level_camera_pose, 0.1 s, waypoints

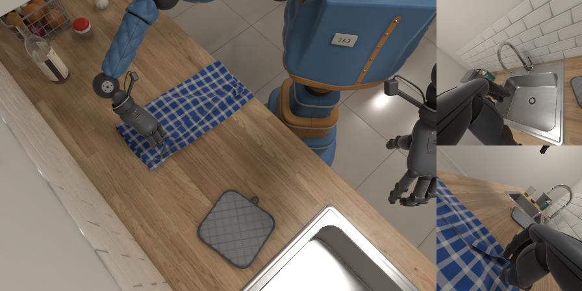R -204 927 414, 7 99 -12, 79 -13 -60, 18, tips 16 30 124, 25 64 125, 6 64 125, -14 64 121. L 366 625 198, 0 100 -1, 7 1 100, 96, tips 17 13 122, 29 -105 124, 6 -107 125, -18 -107 121. Camera 990, 0 92 38, 100 0 0
R449732354507599488579487440018t500500500i500500500m500500500r500500500 L591656300500600499507501600096t500500500i500500500m500500500r500500500

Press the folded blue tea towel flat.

R448732355511598486593484466019i500501500 Lt500500501i500498500r500501500
